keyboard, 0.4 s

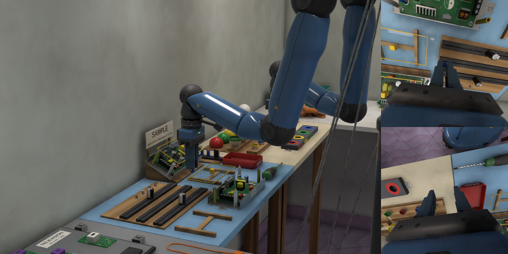R 322 531 2061, 0 100 0, -42 0 -91, 45. L 1 558 1733, 0 100 0, -44 0 -90, 11. Base. Camera 650, 0 24 97, 100 1 0

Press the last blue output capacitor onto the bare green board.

L> d86 r4 w13 q1 x11
